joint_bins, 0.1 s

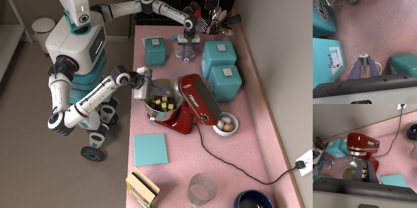R joints 106 64 -74 104 93 -71 47, 562 -241 326, 65 37 -67, 11 -91 -39, 14. L joints 98 29 -97 56 101 -88 -48, 612 234 96, 2 -8 -100, -96 -26 0, 25. Torso joints 392. Base. Camera 634 -901 1186, -10 56 -82, 98 22 3

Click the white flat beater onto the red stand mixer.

128 128 128 128 128 128 128 28 130 125 131 125 131 125 132 0 128 128 128 128
